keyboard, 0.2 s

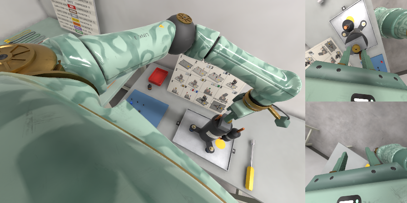R 579 428 -209, 9 93 -35, -96 -1 -28, 55. L 320 453 195, -1 100 0, -93 -1 -36, 32. Base. Head 44 59. Camera 748, 0 86 51, 100 0 0

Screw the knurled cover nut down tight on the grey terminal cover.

L> f5 s1
